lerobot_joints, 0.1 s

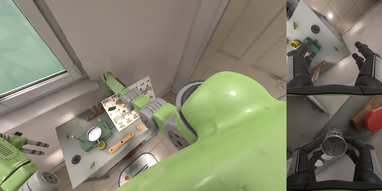R joints -3 46 7 30 149 101 105, 661 -171 84, 0 0 -100, 69 73 0, 50, tips 19 -33 146, 18 33 146, -18 32 146, -18 -33 146. L joints 20 5 63 46 117 151 -37, 531 365 235, 0 0 -100, 69 73 0, 107, tips 18 62 147, 18 -61 147, -18 -62 147, -18 62 146. Torso joints 767. Base. Camera 94 -44 844, 47 -36 -81, -61 -79 0
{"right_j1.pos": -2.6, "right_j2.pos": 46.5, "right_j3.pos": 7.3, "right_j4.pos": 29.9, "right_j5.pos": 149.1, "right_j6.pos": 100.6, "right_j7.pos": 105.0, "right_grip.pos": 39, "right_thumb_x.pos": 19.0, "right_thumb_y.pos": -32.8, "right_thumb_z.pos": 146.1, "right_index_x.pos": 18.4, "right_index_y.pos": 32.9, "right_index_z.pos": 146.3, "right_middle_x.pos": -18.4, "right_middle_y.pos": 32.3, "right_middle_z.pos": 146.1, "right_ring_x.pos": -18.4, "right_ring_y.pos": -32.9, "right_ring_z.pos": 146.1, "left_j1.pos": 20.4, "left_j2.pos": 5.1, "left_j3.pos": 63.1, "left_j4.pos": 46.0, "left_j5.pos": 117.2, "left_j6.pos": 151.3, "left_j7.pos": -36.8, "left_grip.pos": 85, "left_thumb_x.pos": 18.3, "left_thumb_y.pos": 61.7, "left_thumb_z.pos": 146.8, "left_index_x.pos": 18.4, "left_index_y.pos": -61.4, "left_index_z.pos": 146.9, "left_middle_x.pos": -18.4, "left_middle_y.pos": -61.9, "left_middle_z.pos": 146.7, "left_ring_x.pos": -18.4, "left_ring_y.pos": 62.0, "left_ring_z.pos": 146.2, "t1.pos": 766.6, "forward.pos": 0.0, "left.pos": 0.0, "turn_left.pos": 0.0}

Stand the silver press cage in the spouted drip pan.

{"right_j1.pos": -2.6, "right_j2.pos": 40.6, "right_j3.pos": 17.0, "right_j4.pos": 34.8, "right_j5.pos": 143.3, "right_j6.pos": 112.6, "right_j7.pos": 99.3, "right_grip.pos": 28, "right_thumb_x.pos": 18.5, "right_thumb_y.pos": -16.7, "right_thumb_z.pos": 142.2, "right_index_x.pos": 18.4, "right_index_y.pos": 9.2, "right_index_z.pos": 139.4, "right_middle_x.pos": -18.4, "right_middle_y.pos": 9.8, "right_middle_z.pos": 140.3, "right_ring_x.pos": -18.4, "right_ring_y.pos": -9.8, "right_ring_z.pos": 139.3, "left_j1.pos": 20.5, "left_j2.pos": 4.9, "left_j3.pos": 63.2, "left_j4.pos": 46.0, "left_j5.pos": 117.1, "left_j6.pos": 151.4, "left_j7.pos": -36.8, "left_grip.pos": 86, "left_thumb_x.pos": 18.1, "left_thumb_y.pos": 62.5, "left_thumb_z.pos": 147.0, "left_index_x.pos": 18.4, "left_index_y.pos": -61.5, "left_index_z.pos": 146.8, "left_middle_x.pos": -18.4, "left_middle_y.pos": -62.2, "left_middle_z.pos": 146.7, "left_ring_x.pos": -18.4, "left_ring_y.pos": 61.6, "left_ring_z.pos": 146.2, "t1.pos": 766.8, "forward.pos": 0.0, "left.pos": 0.0, "turn_left.pos": 0.0}
